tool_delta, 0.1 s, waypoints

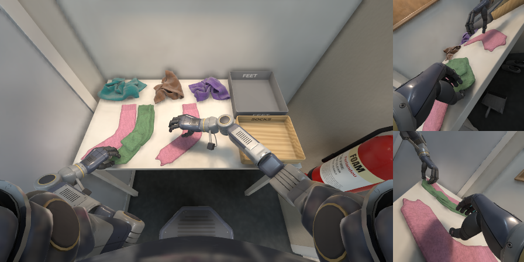R -89 643 392, -56 82 11, -80 -57 17, 50, tips 15 14 125, 21 79 126, 4 79 125, -13 80 122, -27 82 110. L -368 683 273, 21 91 35, -48 40 -78, 17, tips 15 -31 124, 21 -63 125, 4 -62 125, -13 -63 122, -28 -65 110. Base. Head 0 58. Camera 1508, 0 85 53, 100 0 0

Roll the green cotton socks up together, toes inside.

R500500500500500500499t500500500m500500500l500499500 L499502494500500500506t500505500i500496500m500495500r500495500l500495500 B501500500 E501499
